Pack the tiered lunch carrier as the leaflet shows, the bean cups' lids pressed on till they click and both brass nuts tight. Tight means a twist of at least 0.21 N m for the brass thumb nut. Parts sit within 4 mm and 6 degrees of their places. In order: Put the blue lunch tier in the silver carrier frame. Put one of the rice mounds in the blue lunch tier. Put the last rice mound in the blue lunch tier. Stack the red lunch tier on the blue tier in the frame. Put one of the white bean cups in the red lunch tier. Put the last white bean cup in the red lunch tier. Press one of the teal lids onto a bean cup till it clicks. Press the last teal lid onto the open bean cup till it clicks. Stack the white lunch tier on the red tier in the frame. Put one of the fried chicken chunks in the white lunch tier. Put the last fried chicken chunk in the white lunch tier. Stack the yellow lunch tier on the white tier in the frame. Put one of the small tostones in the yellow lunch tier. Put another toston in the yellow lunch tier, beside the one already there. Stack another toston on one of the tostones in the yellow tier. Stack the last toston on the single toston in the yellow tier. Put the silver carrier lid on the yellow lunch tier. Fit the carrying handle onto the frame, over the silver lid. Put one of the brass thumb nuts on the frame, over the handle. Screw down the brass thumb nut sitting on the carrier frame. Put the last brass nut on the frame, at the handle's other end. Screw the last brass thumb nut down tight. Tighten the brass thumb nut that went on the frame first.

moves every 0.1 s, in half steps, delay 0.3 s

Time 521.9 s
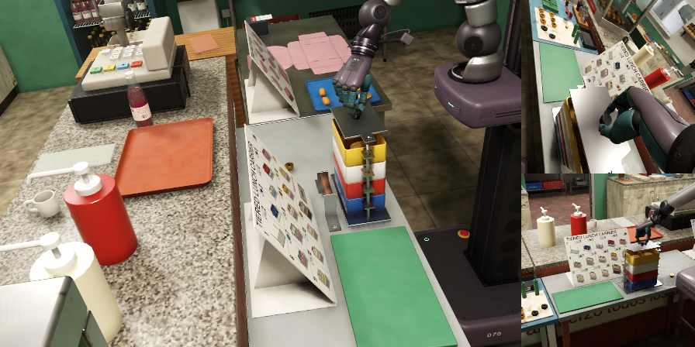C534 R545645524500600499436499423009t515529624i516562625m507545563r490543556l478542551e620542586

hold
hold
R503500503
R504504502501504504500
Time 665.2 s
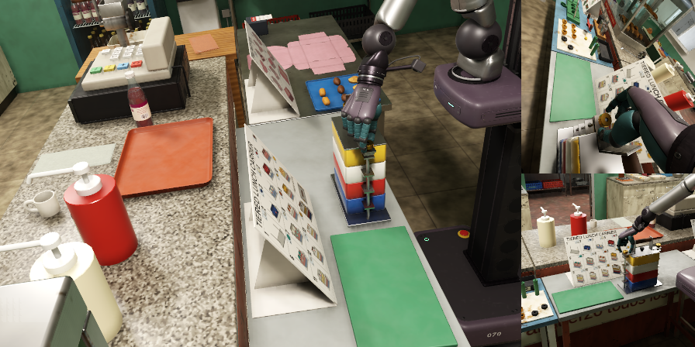C534 R547653498500600500450500414021t515522624i515572625m506544571r490541563l479540557e608545570

R503498503497466500500r500499501
R501498501497462500500l500499501
R503498503499462499500
R501498501500464500500t500504500i500495500
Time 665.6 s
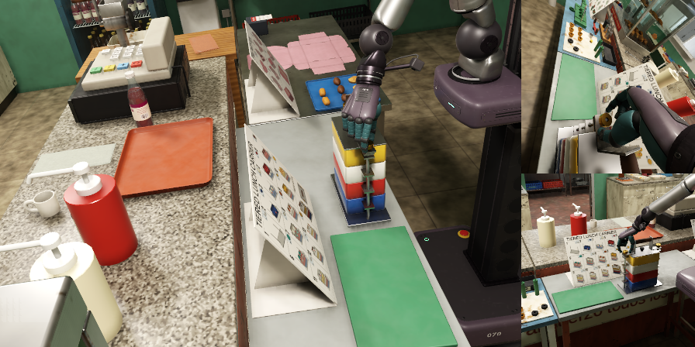C534 R547653498500600500458500409021t515522624i515572625m506543574r490541565l478540559e606545571

R503496503
Rt500504500i500495500
R503498503t500503500i500495500
Rt500503500i500495500
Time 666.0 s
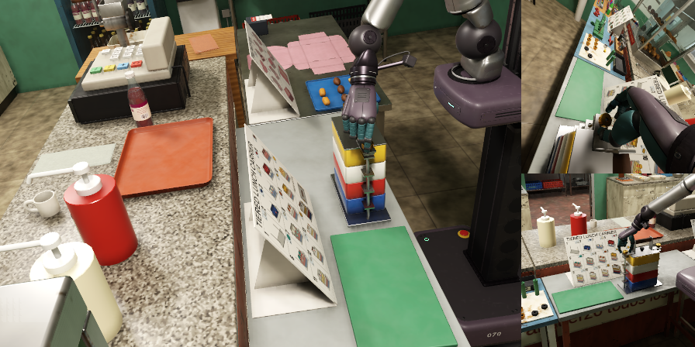C534 R547653498500600500477500403018t515524624i515569625m506543574r490540566l478539560e600547575

Rt500501500i500498500
Rt501512497i502488496m500500498r500500499l501501498
Rt502522493i504478492m500500497r500500497
Rt502527490i504474489m500500497l501501497
Rm500500497r500500497
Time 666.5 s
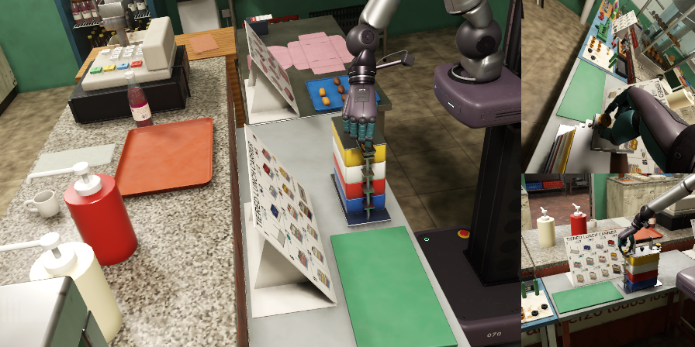C534 R547653498500600500480500402013t515526624i515565626m506543574r490540566l478539559e599548576

Rt502527491i505474489m500500497r500500497l500500498
Rm500500497l500500498
Rm500500497r500500497l500500498
hold
Rt501526490i505473489m500500497r500501497l500501498
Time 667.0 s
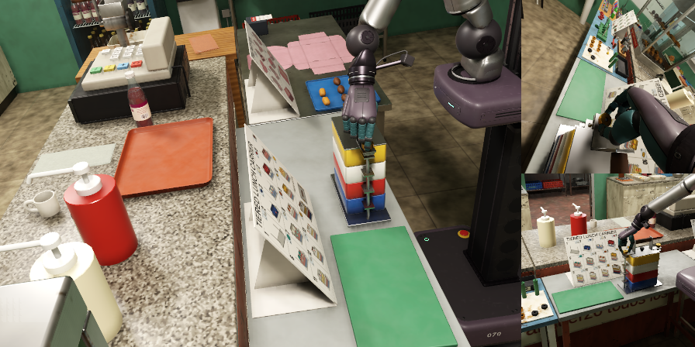C534 R547653498500600500480500402011t516528624i515564625m506543570r490540562l479540556e599548576

hold
R504500502m500500497l500501498
Rm500501498r499501498l500501498
hold
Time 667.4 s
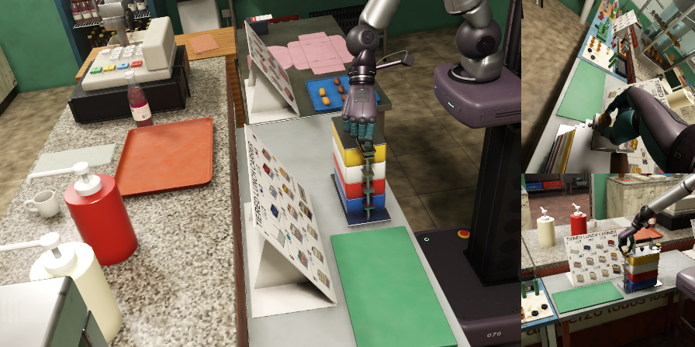C534 R547653498500600500480500402010t516528624i515564625m507544566r491541558l479541553e599548576

hold
R503498500500508500500m500501499r500502499
R503498500500518500500
R503498500500526500500
R503498500500530500500
R501498501500530500500
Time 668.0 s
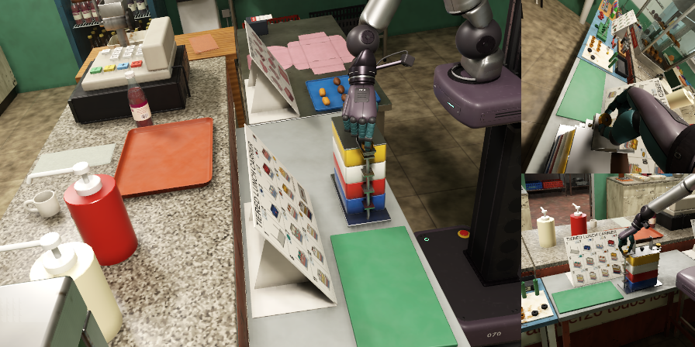C534 R547653498500600500479500402011t516528624i515564625m507545563r490542556l478542551e599548576

R501498501499532501500
R501498501499532501500
R500498503499532501500t506527491i504475490
R500498503500530500500
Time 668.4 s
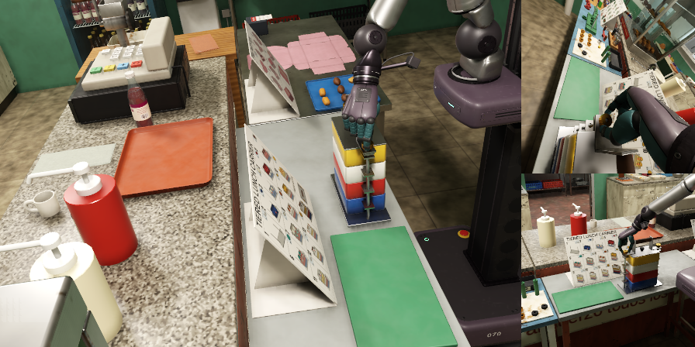C534 R548653498500600500464500407011t512528624i515563625m507545563r490543556l478542551e603546573

R500498503500530500500t509527491
R501498504500532500500
R501500504500532500500
R501500504501532501500t511527490
